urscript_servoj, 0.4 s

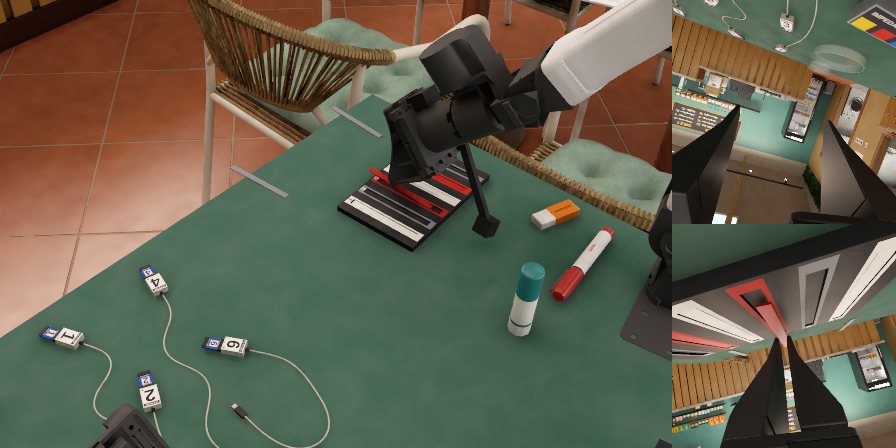R joints 5 -4 144 -9 94 11, 421 -271 28, 76 -1 -65, 9 99 10, 7. L joints -11 -40 151 7 71 -1, 354 303 129, 89 -16 -43, 11 98 -14, 75. Camera 53 431 701, 40 -60 -69, -83 -55 0
servoj([0.0905, -0.0728, 2.5101, -0.1556, 1.6449, 0.1942]) # right
rq_move(230) # right
servoj([-0.2005, -0.7028, 2.6346, 0.1141, 1.2330, -0.0152]) # left
rq_move(0) # left

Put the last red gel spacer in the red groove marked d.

servoj([0.1062, -0.1048, 2.5599, -0.1732, 1.6780, 0.1856]) # right
rq_move(235) # right
